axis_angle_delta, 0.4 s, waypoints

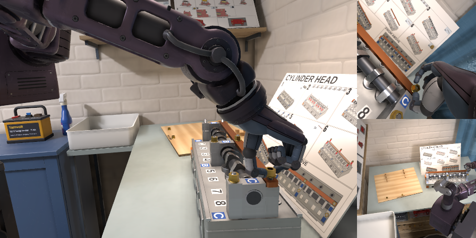R 158 -657 132, 0 0 -100, 77 -64 0, 8, tips 10 25 90, 20 54 92, 6 37 56, -8 34 50, -18 33 46. Base. Camera -168 -767 294, 73 65 -21, 65 -76 -5

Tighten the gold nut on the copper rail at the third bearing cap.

position: 0.0 0.0 0.0; gripper: 0.0; thumb: -0.1 0.9 -0.1; index: 0.1 -1.1 -0.2; middle: 0.0 0.0 0.2; ring: 0.0 0.0 0.1; little: 0.0 0.0 0.1
base: 0.0 0.0 0.0
